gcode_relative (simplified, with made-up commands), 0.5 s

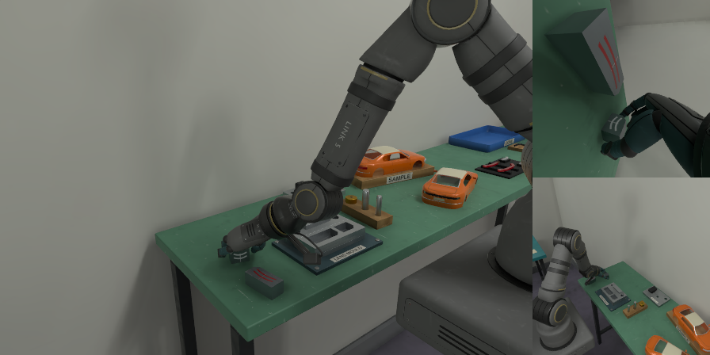R 460 278 17, 66 -24 -71, 34 94 0, 31, tips 13 9 105, 13 70 105, 6 36 62. Base. Camera -112 611 413, 77 -54 -35, -58 -81 -2

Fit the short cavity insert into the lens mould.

G91 G1 X0.0 Y0.0 Z0.0 A0.0 B0.0 C0.0 S19.6
M100 (thumb) 0.2 6.2 0.0
M100 (index) 0.0 -8.4 0.0
